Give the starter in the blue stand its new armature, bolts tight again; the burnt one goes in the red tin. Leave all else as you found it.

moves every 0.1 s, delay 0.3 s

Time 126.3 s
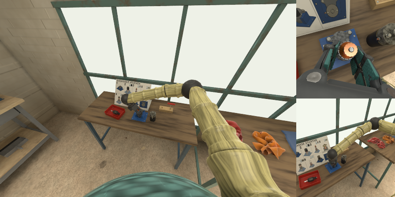C541 R476683418532590530567500426040e565587371

hold
hold
hold
hold
R499494499
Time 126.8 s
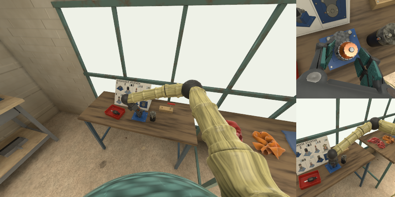C541 R476684418532590530567500426062e565587371

R498486498e502494500
R497475496e503488500
R496465495500501500500e503482501
R498465495499503501520
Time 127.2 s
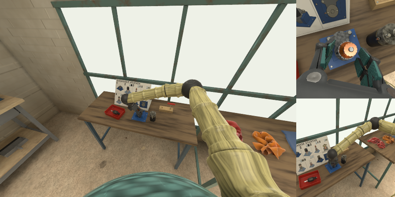C541 R476682418532590530567500426062e565587371

R503475496499506502500
R510483498499509504500e517494498
R516493498498513506500e524503497
R520497499498515507500e525506498
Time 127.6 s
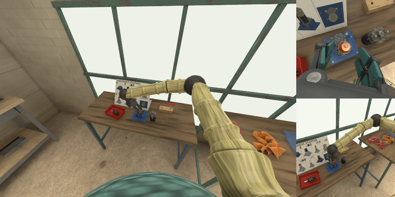C541 R475669416532590528565501424071e567580371

R520498499498516508500e527506496
R520499498498516508500e528506496
R520498498498516508500e528505495
R521498498498515507500e527505494
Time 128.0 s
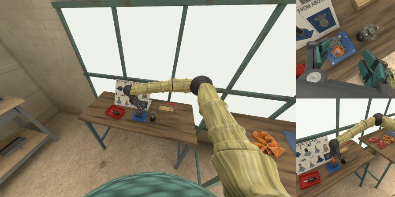C541 R482666415528594520548504413082e576581370

R522500498498515507500e530507492
R522504498497516508500e531509491
R523508498497516508500e531510490
R524513497498516507500e530515489
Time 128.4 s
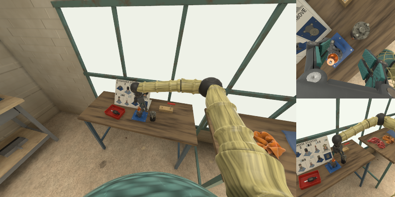C541 R491664415521597512526506404082e588581368

R525515497498516508500
R525519496498515508500
R524521496498514507500
R520518497499512506500e524514488
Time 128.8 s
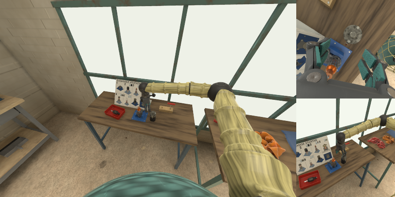C541 R502669414511599504501504400082e601588363

R515514498499509504500e518514490
R509508498499505502500e510509494
Re503502498
hold
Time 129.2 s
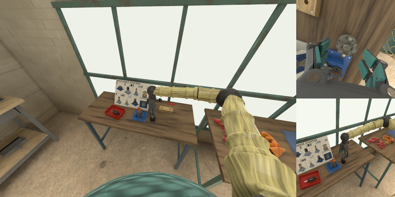C541 R511677413501600501481501402082e613592358

hold
hold
R500509500
R499519500
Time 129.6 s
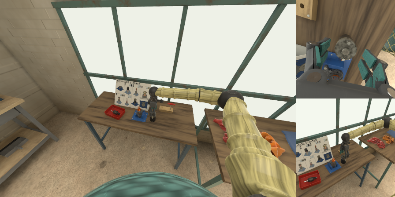C541 R513679412500600500478500402082e616595357

R499527499
R499529499e496515500
R500525500e498514499
R500518500e498512499
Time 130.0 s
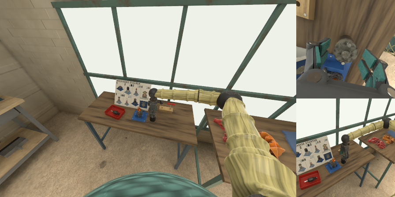C541 R513684412500600500478500402082e615596357

R499509500e500505499
R499503499
hold
R500500500500500500460
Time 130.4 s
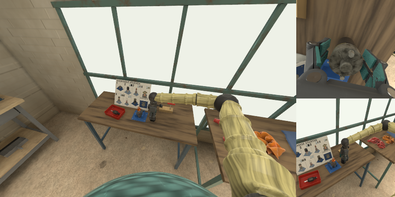C541 R513694412500600500478500402082e614602357

R500500500500500500460
R500500500500500500460
R499499500500500500460
R499499499500500500490
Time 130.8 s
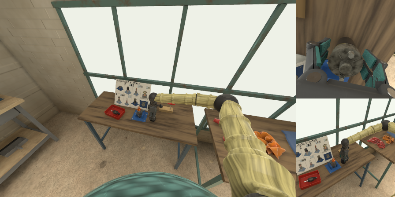C541 R513694412500600500478500402077e614602357

R499499499500500500490
R500499500500500500490
hold
hold
hold
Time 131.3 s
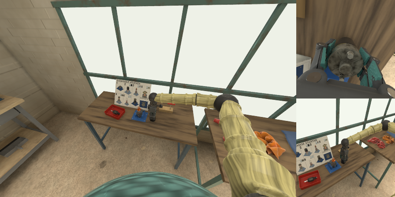C541 R513694412500600500478500402061e614602357

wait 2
R500489500
R500476500
R499460500e507482499
R499449499e507480499
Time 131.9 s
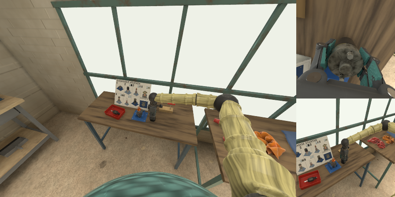C541 R513694412500600500478500402061e614602357

R499443499e507476499
R498442500e506474499
R493444502e499476502
R486448504
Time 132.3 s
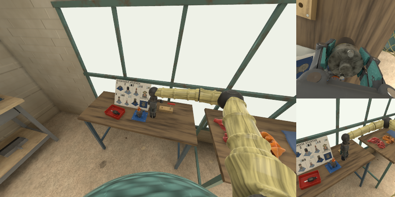C541 R513677412500600500478500402061e616595357

R471460506
R458472509e465488517
R449485512e456497519
R448493512e453500518
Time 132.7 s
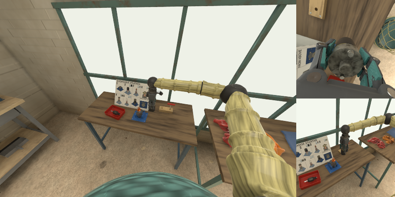C541 R509656413500600500478500402061e615586357

R454498510e457501514
R462502508e464502511
R477512505e478506506
R489522502e490513502
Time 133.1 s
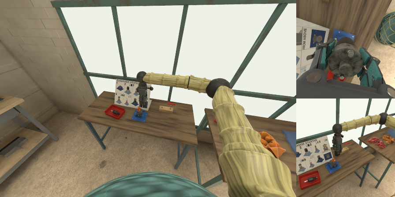C541 R488649418500600499478499402061e598582365

R498527501e497516500
R500527500
R501524498
R500516499
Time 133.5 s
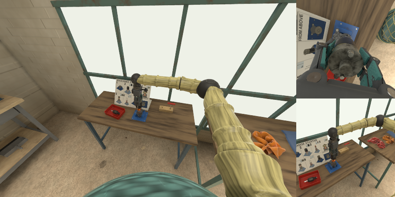C541 R479657420500600500478500402061e586586368

R500513499
R500514499e500512499
R501514500e501510499
R501513500e499507500
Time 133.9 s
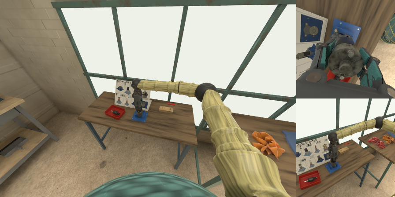C541 R479668420500600500478500402061e586590368

R500511499e498507500
R499511499
R499506499
hold
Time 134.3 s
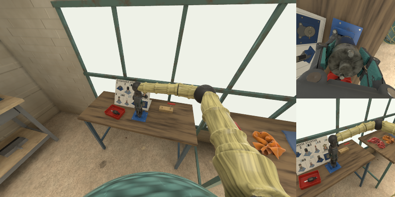C541 R479674420500600500478500402061e585594367

hold
hold
hold
hold
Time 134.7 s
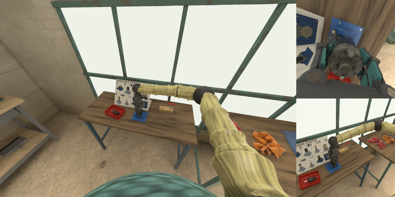C541 R479677420500600500478500402061e584596367

hold
R500499500
R500500500
R500501500
R500501500
R500501499
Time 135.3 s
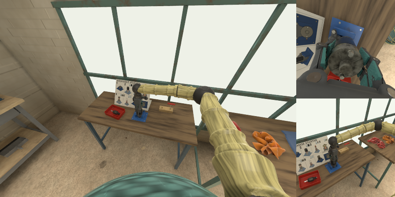C541 R479677420500600500478500402061e584596367

R500500499
R500501499
hold
R500500500
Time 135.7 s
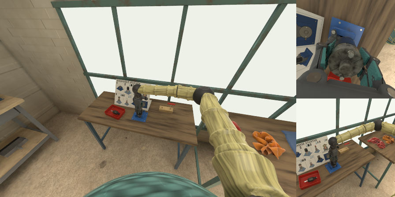C541 R479679420500600500478500402061e584596367

hold
hold
R500498500
hold
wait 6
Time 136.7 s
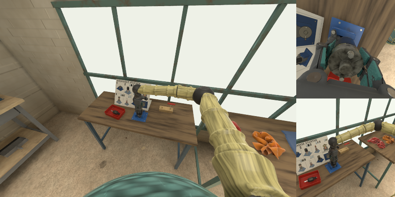C541 R479679420500600500478500402061e584596367

R500499499500500500517
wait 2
R500500500
R500499500
R500491500
R500481500
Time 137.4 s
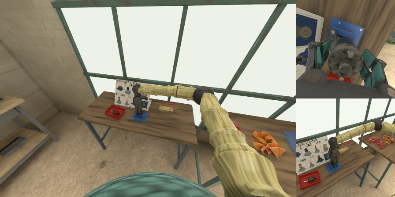C541 R479679420500600500478500402078e584596368

R500468499e505485500
R503462500501500500472e509483499
R513465504504500501500e518481497
R524476506507500501500e529484493
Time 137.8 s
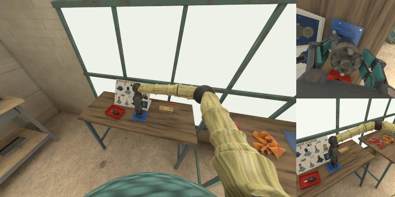C541 R479675420500600500478500402078e584594368

R537485510510501502500e540492488
R546491512512501503500e549495483
R549494513513500503500e551495480
R549497512512500502500e546497480
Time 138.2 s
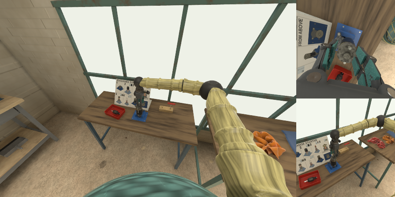C541 R485660422499600506478506403050e593585366

R549497513510500502500
R549499513506500501495e540501478
R550502513e532502481
R549508512499501500500e528503482
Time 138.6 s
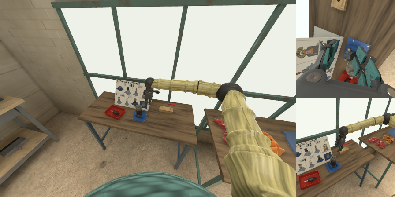C541 R505658428495597524477523405050e613584359

R548510512495501499500e521503486
R547512511492500498500e514504490
R547515511489500498500e509504494
R547516511488500497500e504503497
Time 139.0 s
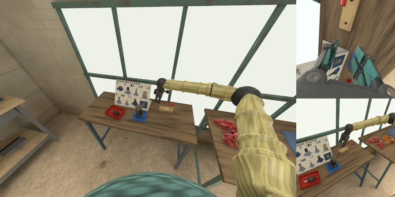C541 R527660434494595529476527407045e629585350

R545516510487500497500e500506500
R540512509488500498500e499504500
R529511506492500498500e498505501
R518505504495500498500
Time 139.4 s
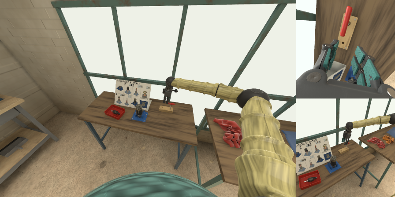C541 R548665439497599514477513404045e633586347

R508503501
hold
hold
hold
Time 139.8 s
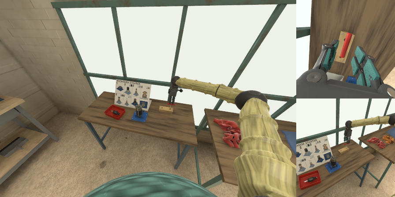C541 R561670442499600500477500403045e632589347

hold
hold
R498500500
hold
hold
